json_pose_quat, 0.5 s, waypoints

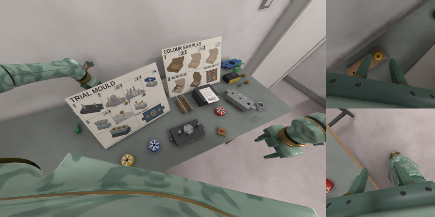R 339 -395 93, -1 0 -100, -96 -28 1, 63. L 522 483 96, 28 -7 -96, -25 -97 0, 43. Base. Camera 120 14 611, 55 11 -83, 19 -98 0
{"right": {"position": [0.339, -0.395, 0.093], "rotation": [0.004, 0.799, -0.601, -0.004], "gripper": 0.063}, "left": {"position": [0.522, 0.483, 0.096], "rotation": [0.018, 0.981, -0.124, 0.146], "gripper": 0.043}, "base": [0.000, 0.000, 0.000]}

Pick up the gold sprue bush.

{"left": {"position": [0.522, 0.486, 0.033], "rotation": [0.017, 0.981, -0.124, 0.149], "gripper": 0.042}}
